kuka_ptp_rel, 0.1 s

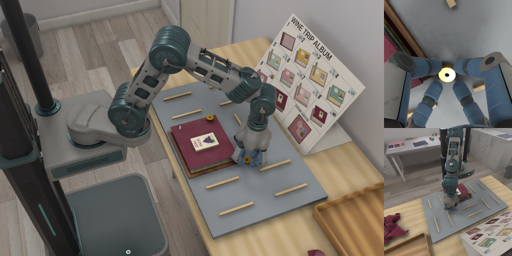R joints 38 -7 22 103 0 58 44, 511 -288 46, -6 4 -100, 27 -96 -5, 30, tips 0 -25 157, 24 0 157, 0 24 157, -25 0 157. Torso joints 503. Base. Camera 59 -1006 1111, 23 63 -74, 94 -35 0

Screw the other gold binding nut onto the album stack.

PTP_REL {A1 0.02, A2 -0.12, A3 -0.77, A4 1.34, A5 0.11, A6 -1.58, A7 0.10}
GRIP(31.1)
